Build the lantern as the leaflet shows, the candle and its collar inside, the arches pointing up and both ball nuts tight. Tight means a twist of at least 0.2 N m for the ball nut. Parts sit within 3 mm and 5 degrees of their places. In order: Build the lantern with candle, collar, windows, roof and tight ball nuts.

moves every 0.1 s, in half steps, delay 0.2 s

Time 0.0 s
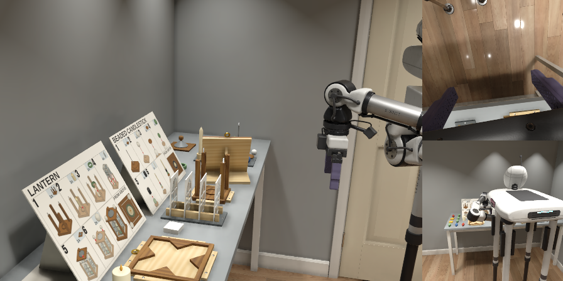C516 R582607523500600500486500401110e657567476

hold
R500494500
R500480500e500482500
R500464500e500464500
R500450500e500452500
R500448500e499452502
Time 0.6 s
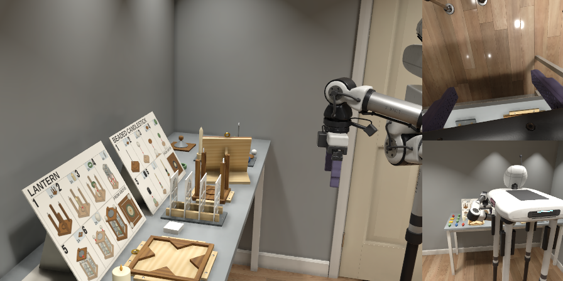C516 R582603523500600500486500401110e657564476

R500454500e500456500
R500464500e501460498
R500478500e501470498
hold
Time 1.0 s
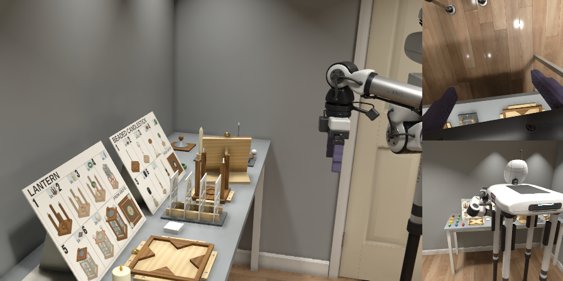C516 R582594523500600500486500401110e657555476

hold
hold
hold
hold
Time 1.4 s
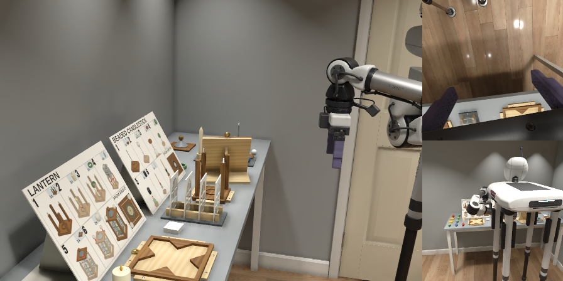C516 R582593523500600500486500401110e657553476

B504500502
B513500508
B527499516
B541499525
B552499531
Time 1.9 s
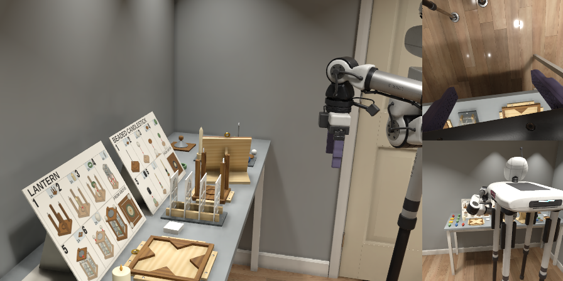C516 R580592522500600500487500401110e654553475

B560500536
B565500539
B568500541
B566499540
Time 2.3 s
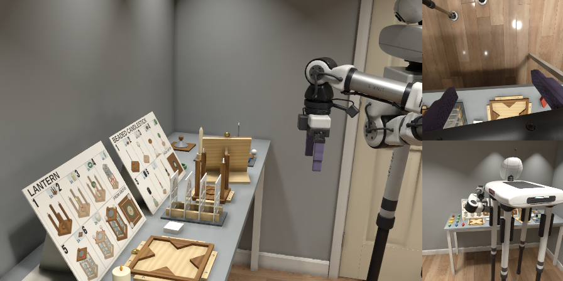C516 R562593513500600500496500400110e639553473

B561499537
B553499533
B543500527
B531500519
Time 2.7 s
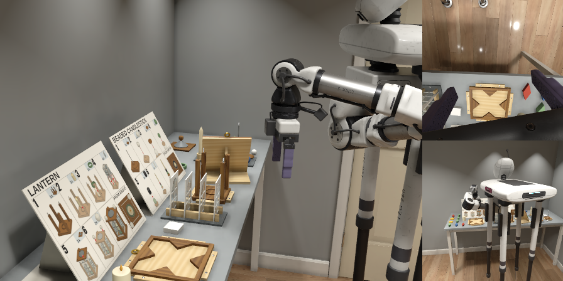C516 R540593501500600500507500400110e622553470

B517500510
hold
hold
hold
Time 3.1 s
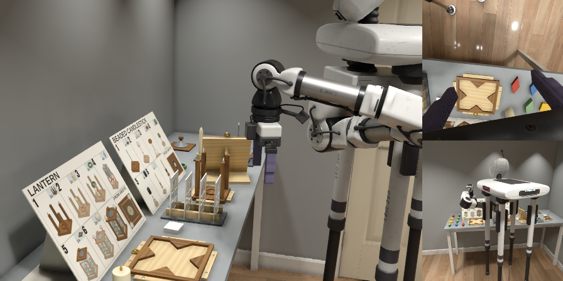C516 R532593494500600500512500401110e617553468

hold
hold
hold
hold
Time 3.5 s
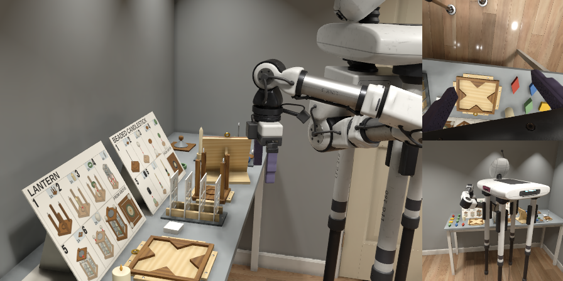C516 R532593495500600500512500401110e617553468

R483508489498484503460
R463516476495468508460
R444522461488450518460
R433524449480436530462
R423526443477424547500
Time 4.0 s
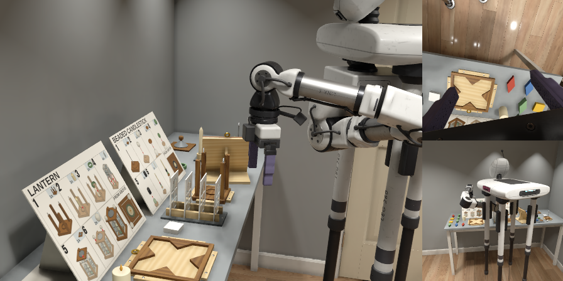C516 R528595492497600497526498403093e615551468

R414524442478418560500
R411522447487416568500
R408520455498416570500
R408522462514416566500
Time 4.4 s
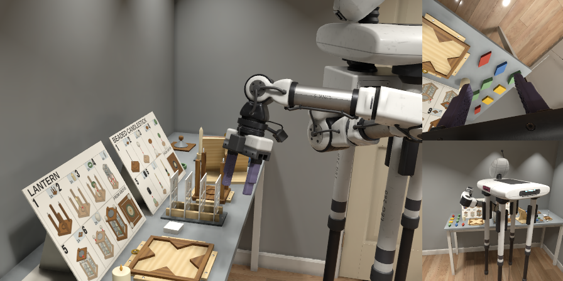C516 R511600480471592474572503431062e614550468

R408524469530416560500
R408528473543416554500
R408530481551416550500
R406532487555416548500
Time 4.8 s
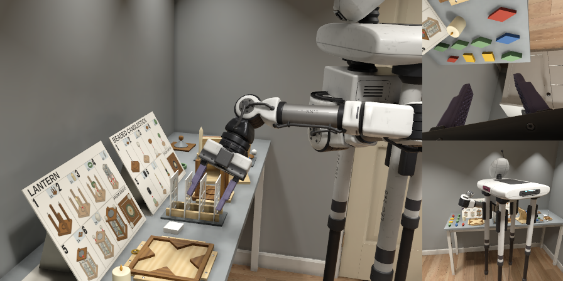C516 R493605473453580462588544485062e603558462

R407532489557416544500
R408534495560416536500e406584487
R412538503565416525500e394572498
R417542510566416505500e380552508
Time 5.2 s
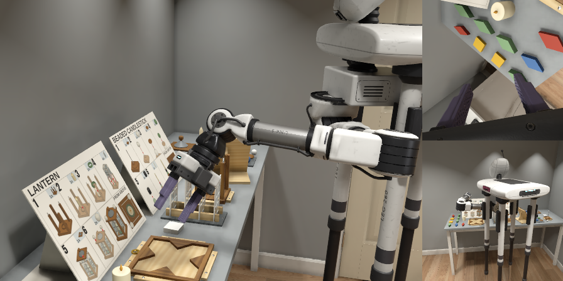C516 R474611470450579465560561552062e586573458

R422542514566418486500e365532520
R429544521563418472500e354514534
R433548526556420465500
R441546528542426465500
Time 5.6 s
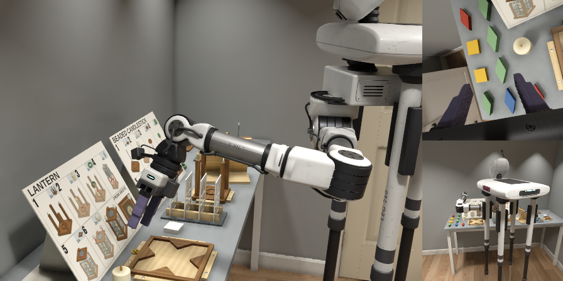C516 R457619472468593480513525596062e559581462

R451546528528436468500
R465544520516450479500
R480538513507464490500
R493524503501480496500
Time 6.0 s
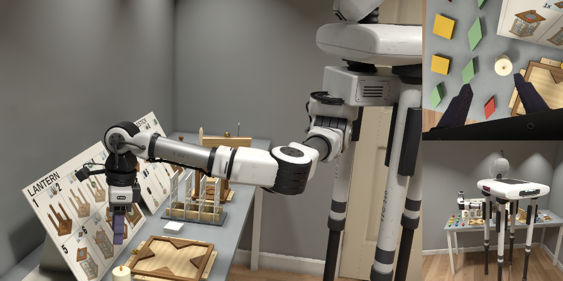C516 R446629478497600499467500595062e536583473

hold
hold
hold
hold
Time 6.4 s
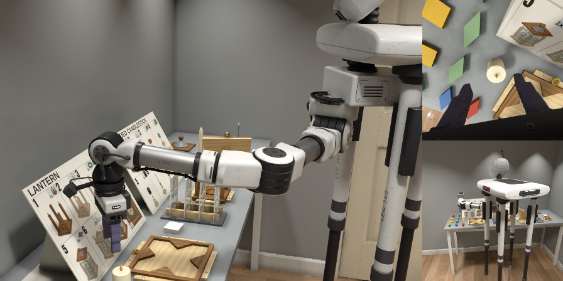C516 R444633479501600500456500590062e534584474

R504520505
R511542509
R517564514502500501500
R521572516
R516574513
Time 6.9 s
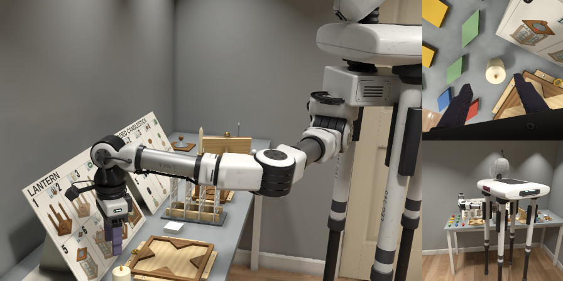C516 R446638480500600500456500590062e537588473

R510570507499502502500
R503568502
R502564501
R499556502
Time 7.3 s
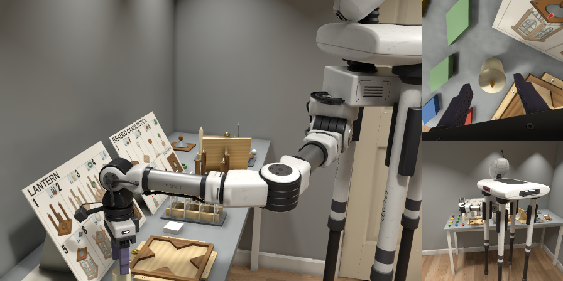C516 R449653482499600500457500590062e539595472

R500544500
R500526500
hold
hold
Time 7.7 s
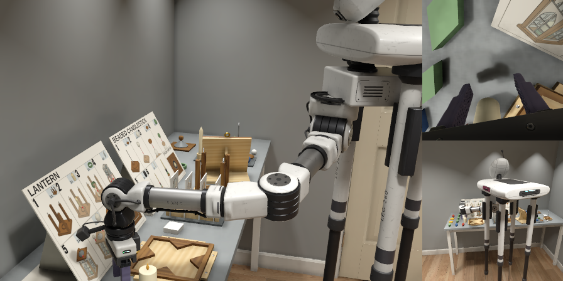C516 R449664482500600500457500590062e539599473

hold
R514498493
R530500486e531510485
R544500488
R548500496
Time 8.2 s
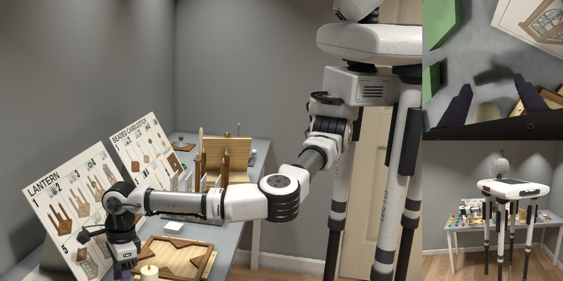C516 R450664481499600500457500590062e542600472

R551500507
R547498516
R540498519
R531500515
